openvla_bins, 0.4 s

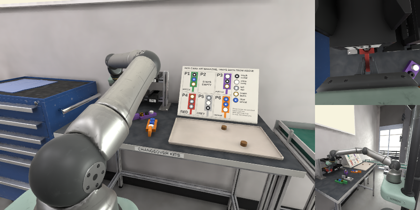R -212 -68 1007, 9 71 70, 97 9 -22, 11. Base. Camera 385, 1 -94 -35

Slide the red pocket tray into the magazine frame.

131 124 139 128 128 128 0 128 128 128
